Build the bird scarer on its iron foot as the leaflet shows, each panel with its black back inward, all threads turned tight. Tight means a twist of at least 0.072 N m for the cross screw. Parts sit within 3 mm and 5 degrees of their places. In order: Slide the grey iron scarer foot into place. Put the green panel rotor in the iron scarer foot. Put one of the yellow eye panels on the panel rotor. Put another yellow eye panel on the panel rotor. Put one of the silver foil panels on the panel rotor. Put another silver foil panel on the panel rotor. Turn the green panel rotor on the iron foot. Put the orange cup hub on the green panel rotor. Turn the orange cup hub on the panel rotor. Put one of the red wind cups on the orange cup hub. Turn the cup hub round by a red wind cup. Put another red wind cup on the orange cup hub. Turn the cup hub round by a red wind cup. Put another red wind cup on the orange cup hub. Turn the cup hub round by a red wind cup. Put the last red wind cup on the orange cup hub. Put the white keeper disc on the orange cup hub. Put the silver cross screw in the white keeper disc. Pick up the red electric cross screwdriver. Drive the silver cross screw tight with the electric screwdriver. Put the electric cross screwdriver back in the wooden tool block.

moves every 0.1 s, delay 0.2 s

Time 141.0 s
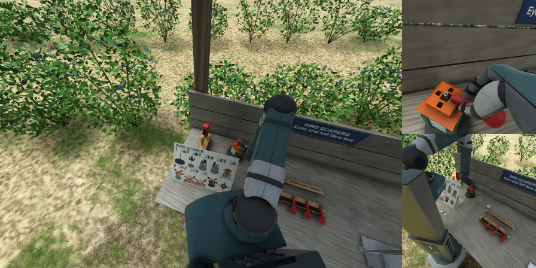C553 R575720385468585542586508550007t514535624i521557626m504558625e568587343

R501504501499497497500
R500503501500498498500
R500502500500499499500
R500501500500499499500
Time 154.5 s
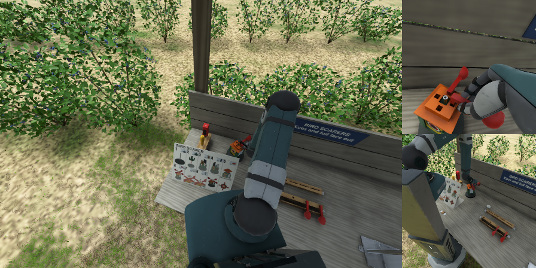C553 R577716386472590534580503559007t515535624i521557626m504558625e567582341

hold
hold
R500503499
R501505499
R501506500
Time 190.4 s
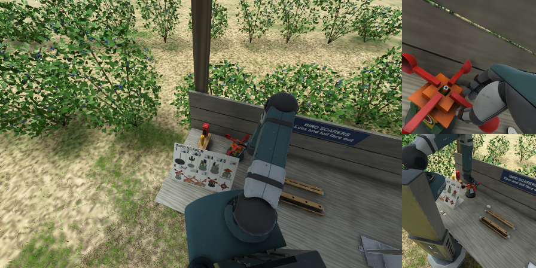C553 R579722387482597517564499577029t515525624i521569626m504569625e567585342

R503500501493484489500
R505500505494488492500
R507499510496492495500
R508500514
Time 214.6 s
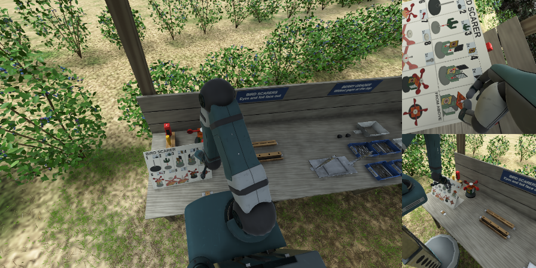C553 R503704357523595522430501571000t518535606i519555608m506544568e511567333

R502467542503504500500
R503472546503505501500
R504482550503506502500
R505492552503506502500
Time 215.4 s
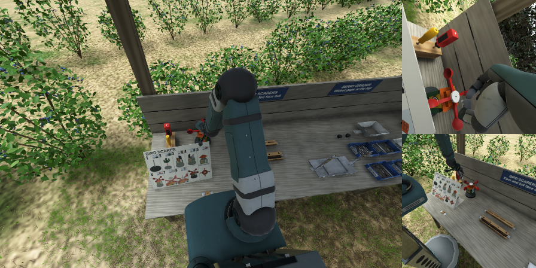C553 R505687397523594525440494580000t518535607i519554608m506544568e522556327

R500533544499505502500
R499536541498504502500
R498538536498503501500
R497536529499502501500
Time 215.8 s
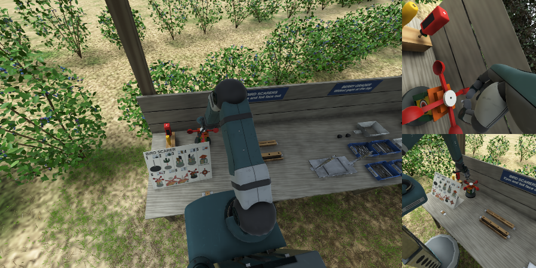C553 R506699416522595520446495584000t518535607i519554608m506544568e522570339

R497530519499501501500
R498523509
R499513503
Rt500503498
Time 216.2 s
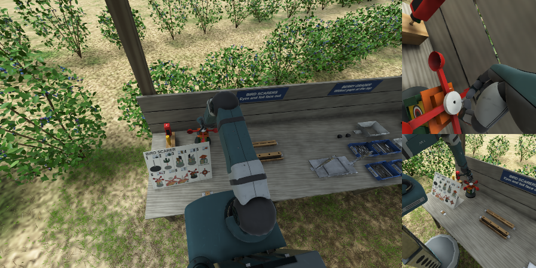C553 R505713427522596517449497586000t518535607i519554608m506544568e521587347

hold
R500500499500500500500
hold
R500500500498502501500
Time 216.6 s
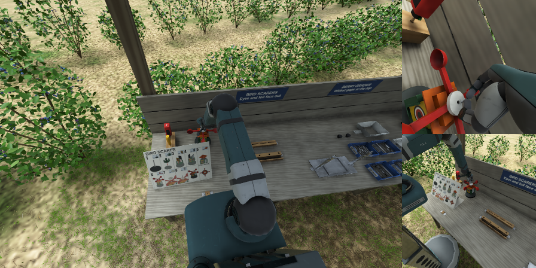C553 R505715427522596517449496586000t518535607i519555608m506544568e521591348

R500501500496503502500
R500501501495505503500
R501501501494506503500
R501501500496504502500
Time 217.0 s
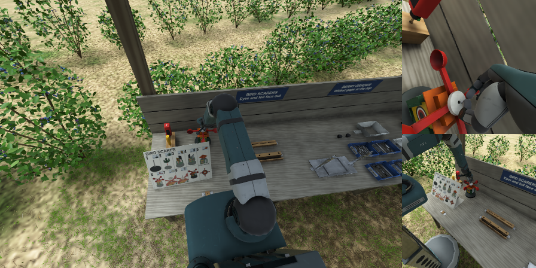C553 R505715427520597513451499587000t518535606i519555608m506544568e521591348

R500500500498502501500
hold
R500500500
R500501500499501500500
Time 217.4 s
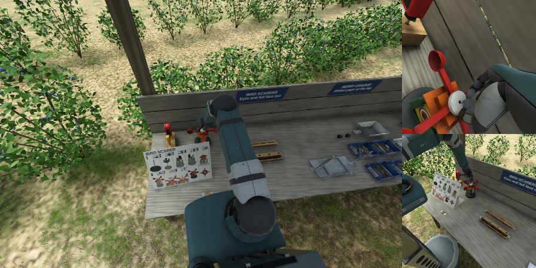C553 R505716427518598507456502590000t518536606i519555608m506544568e521591349

hold
hold
hold
R500500499499501500500
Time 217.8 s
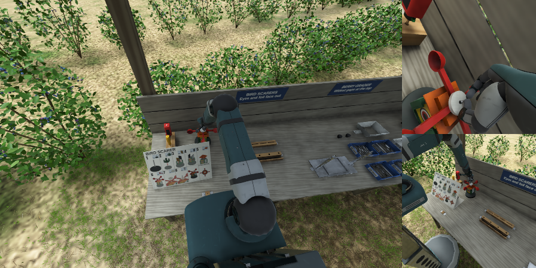C553 R505716427518598506457503590000t518536606i519555608m506544568e521591349

hold
R500500500499501501500
hold
hold
R500500500499501500500
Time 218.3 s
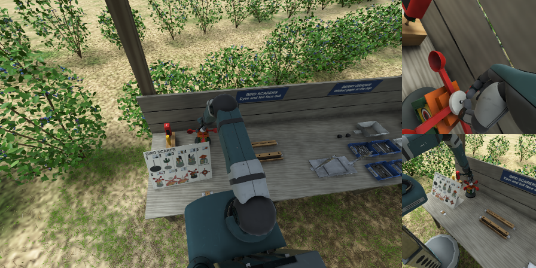C553 R504716427517598504458503591000t518536606i519555608m506544568e521591349

hold
hold
hold
R500502501
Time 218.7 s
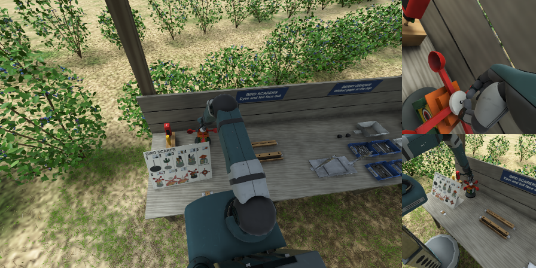C553 R504716427517599503459504591000t518536606i519555608m506544568e521592349

R500505501500501501500
R500507500
R500506500
hold
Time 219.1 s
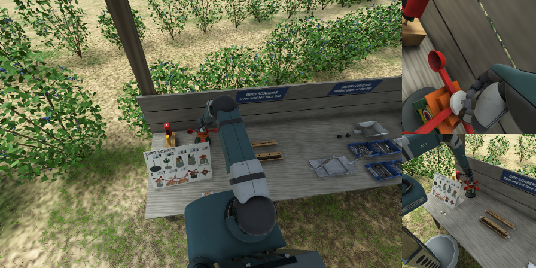C553 R504717427516599503460504591000t518536606i519555608m506544568e521593349

hold
hold
hold
Rt500502499i500498499
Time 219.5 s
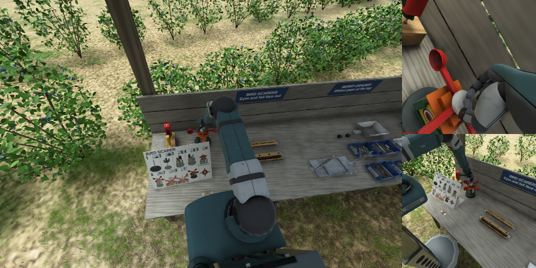C553 R504718427516599503460504591000t518536606i519555608m506544568e521594349

Rt500501500i500499500
Rt500499500i500501500
Rt500497500i500503500
Rt500494501i499505500
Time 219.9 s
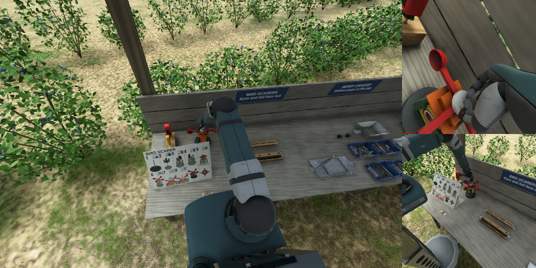C553 R504718427516599503460504591000t518535607i519555608m506544568e521594349

Rt500496500i499507500m500500502
Rm500499503
Rm500500505
Rm500500502
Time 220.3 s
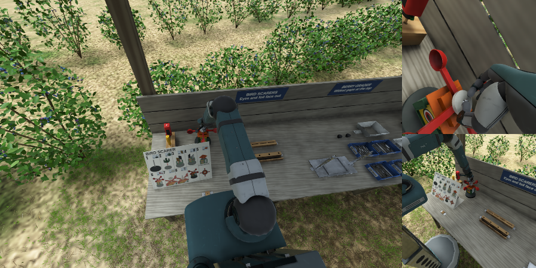C553 R504718427516599503460504591007t518531607i518561608m506543569e521594349

Rm500500502
Rm500500502
hold
Rm500501501
hold
R501494500
R501486500
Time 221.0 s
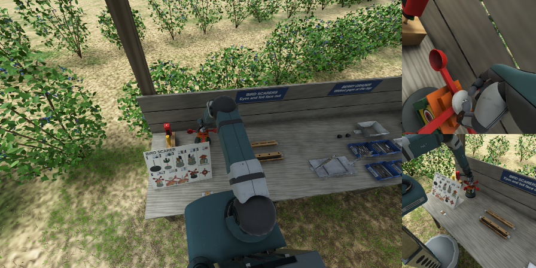C553 R504718427516599503460504591008t518531606i518563608m506543574e521594349

R500482500
R500483500
R500489500
hold
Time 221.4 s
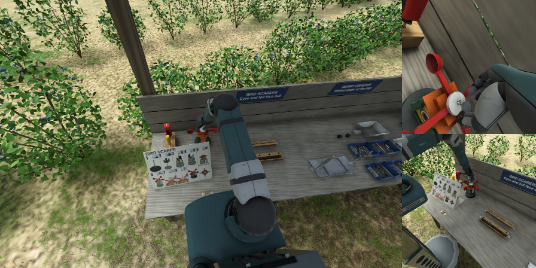C553 R505714427516599503460504591008t518531606i518563608m506544574e521590348

R500499500
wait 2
Rt500498503i499503504m500500502
Rt500489512i498514513m499500515
Rt501473517i498528516m498517538
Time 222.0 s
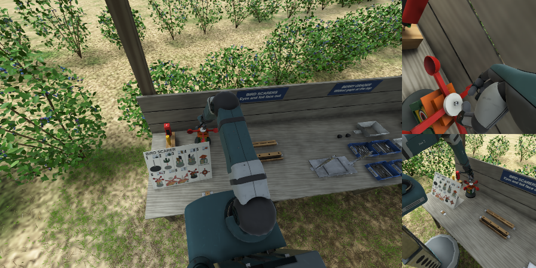C553 R504711427516599503460504591008t518531606i518563608m506544574e522588347

Rt500467514i503533511m497548546
Rt498470505i504523503m498559532
Rt497483499i504511499m500544512
Rt498492498i503506499m501521501
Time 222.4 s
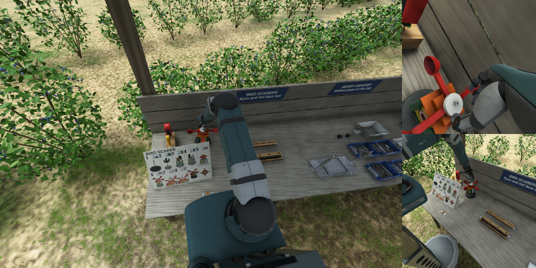C553 R504711427516599503460504591056t518506624i516592626m504560614e522588347

hold
Rm500503499
Rt499503501i500497501m500498499
R491495500501501502500t499511501i500488500m500489499
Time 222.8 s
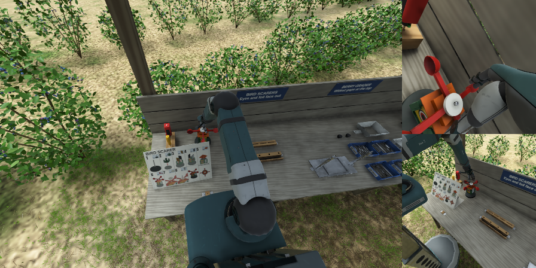C553 R504711427516599503460504591096t516488623i521605624m504605626e522588347

R479489501501502504500i500489500m500488500
R466482501500504507500t500512500i500490499m500487500
R456479501500505509500t500502500i500501500m500498500
R449478502500506511500t501516501i500491501m500493500
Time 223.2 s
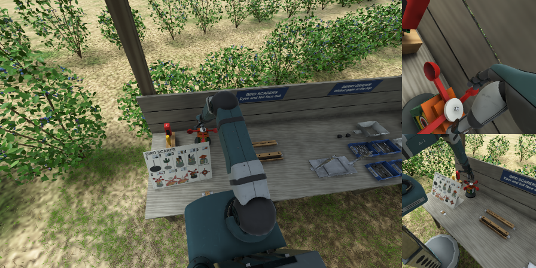C553 R502710427514599503460503592087t515495625i521595626m504599625e520587347

R446479502500506512500t500504500i500497500m500499500
R444482501499506512500t501519499i500487500m500493500
R443485500498507512500t500497499i500501499m500498500
R442491500497507513500m500499500
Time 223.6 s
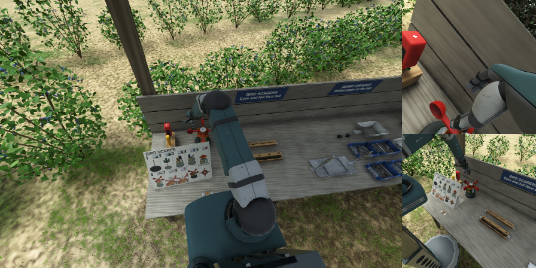C553 R483701428501600503467498595066t515508625i521588626m504590625e512584343

R442496499496508513500
R445502498496507512500i500502500
R451506497496507511500
R462508497497505509500
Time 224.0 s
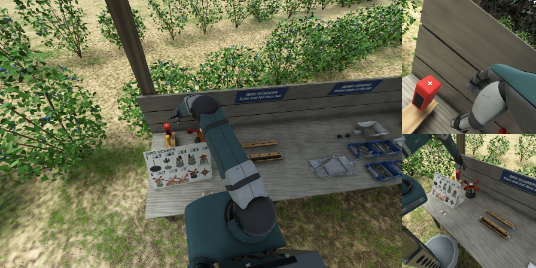C553 R455695428481598499479496598064t515508624i521587625m504587625e503587341

R473508497497504506500
R485506498
hold
hold
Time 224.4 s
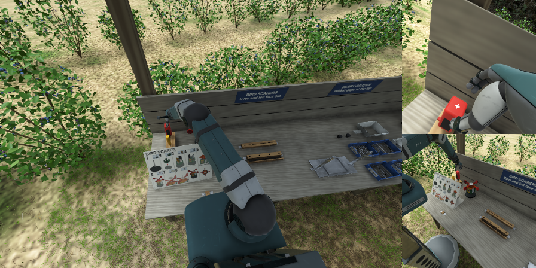C553 R439698427469595497487499599066t515507624i521587625m504587625e496596340

hold
hold
R500509500
R500519500500499499500
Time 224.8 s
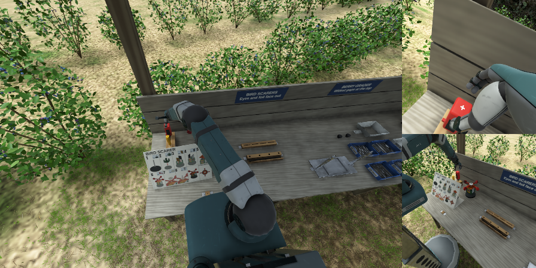C553 R436699427468595496488500599066t515507624i521587625m504587625e495597340

R500524500
R500524500
R500524500
R500523500
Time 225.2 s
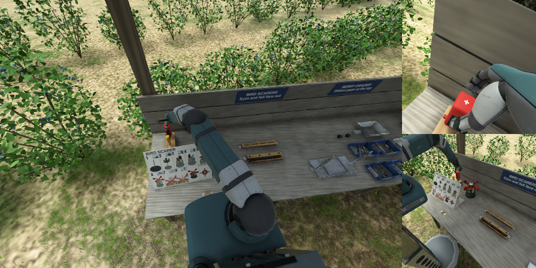C553 R436707427469595495487501599066t515507624i521587625m504587625e495602341

R500517500
R501511500
R501505500
hold
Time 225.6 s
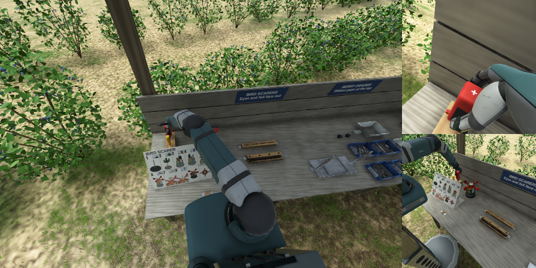C553 R436715427469595495487501599066t515507624i521587625m504587625e494610342

hold
Rt500506500i500494500m500495500
hold
Ri500495500m500495500
Rt500504500i500495500m500495500
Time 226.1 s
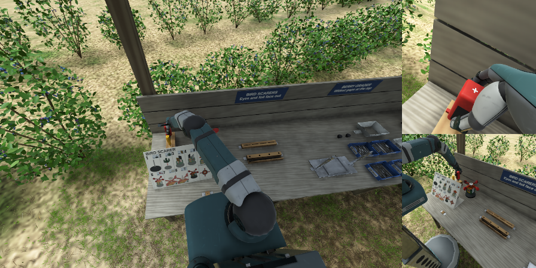C553 R436716427469595496487500599060t515509624i521584625m504585625e494611342

Rt500504500i500495500m500495500
Rt500504500i500495500m500495500
Rt500504500i500495500m500495500
Rt500504500i500495500m500495500
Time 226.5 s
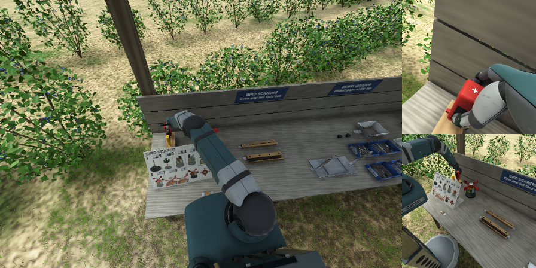C553 R436716427469595496487500599049t516514624i521578625m504578625e494611342

Rt499504500i500495500m500495500
Rt499504500i500495500m500495500
Rt500501500i500499500m499500500
Rt501516497i500491498m500496499
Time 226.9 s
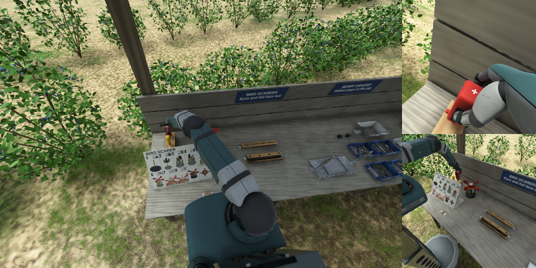C553 R436716427469595496487500599040t515518624i521573625m504573625e494611342

Rt503532491i499481495m500491497
Rt504541484i499474491m500486495
Rt504539485
Rt505540484i500471490m501484495
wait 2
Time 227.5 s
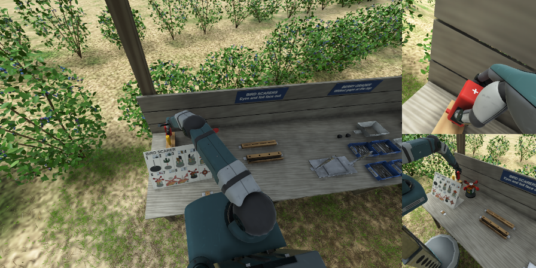C553 R436716427469595496487500599036t515522624i520572625m504572625e494611342

hold
R500491500
R500481500
R499474500501499500500
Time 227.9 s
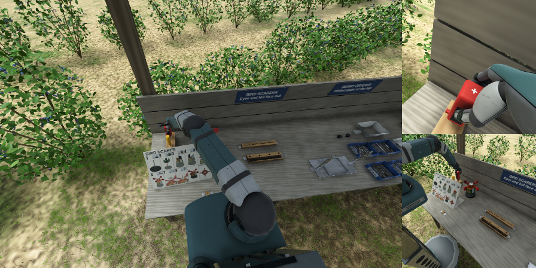C553 R436716427469595495487501599036t515521624i523571625m505572625e494611342

R500471500
R500467500
R501462501
R505459501500501501500
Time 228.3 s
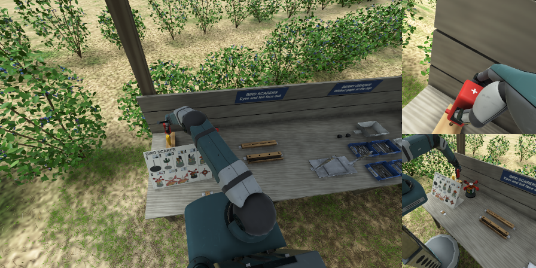C553 R436707426469595496486500599036t515521624i523571625m505572625e495603341

R512457500501503502500
R522456500501505502500
R532457500501506502500
R540461501501507502500
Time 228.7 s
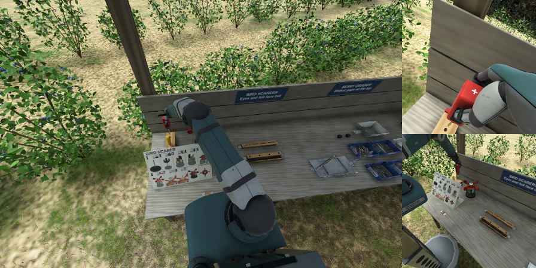C553 R439691427468595497489499599036t515521624i523571625m505572625e497589339

R545465501501508502500
R548470500501508502500t506541483i497472490
R550474499501508501500
R553479499500508500500
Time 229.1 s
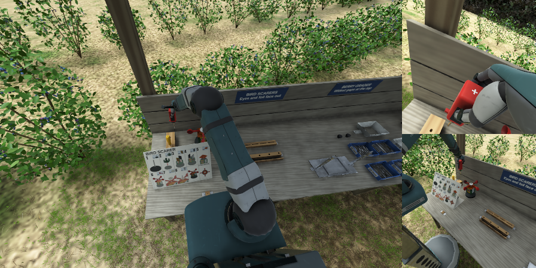C553 R454674427464593502499497600036t515521624i523571625m505572625e506572335

R554483500499508499500
R555489500498508499500
R556494499498508498500
R553500499497507498500
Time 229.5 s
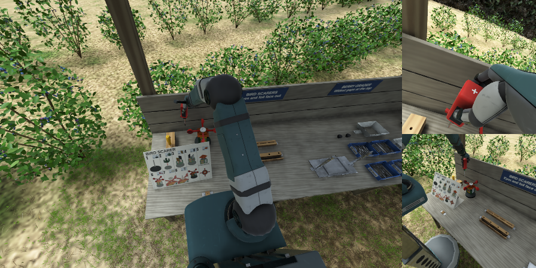C553 R473666427464593507509496599035t517521624i521571625m505572625e516561331

R548505499497506498500
R537508499498504498500
R526509499499503498500
R514506500
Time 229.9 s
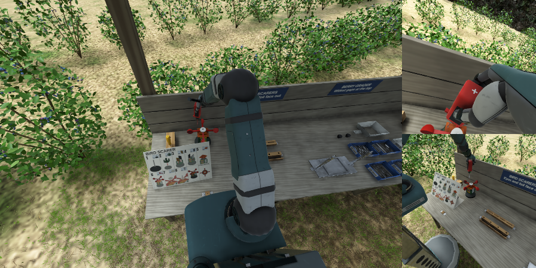C553 R497665427467594508521499598035t517521624i521571625m505572625e525558330

hold
hold
hold
Rt503541484
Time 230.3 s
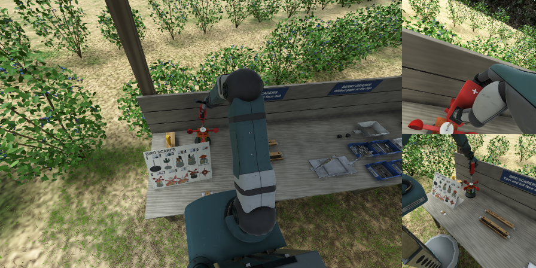C553 R504668426469595508524500597035t517521624i521571625m505572625e527558331

hold
R500502500499499499500
R500505501
R500506501499499499500
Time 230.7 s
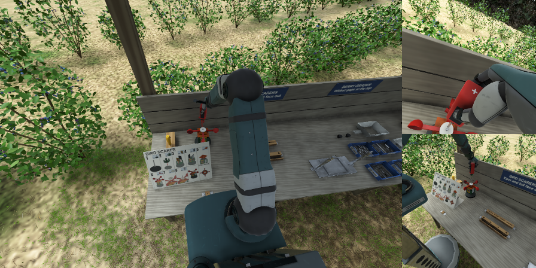C553 R504668426469595508524500597035t516521624i521571625m505572625e527558331

R500506501
R500505500
R500504499
R501503499
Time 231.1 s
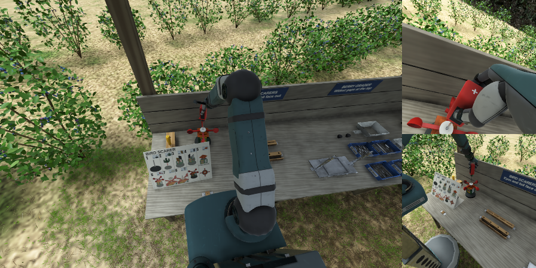C553 R504671427470595506522501597035t516521624i521571625m505572625e527560332

R501503500
hold
hold
R500502500
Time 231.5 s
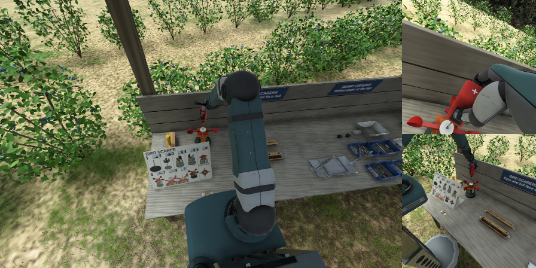C553 R504672427470595506522501597035t516521624i521571625m505572625e527561333

R500504500
R500505499
R501506499
R501507500
hold
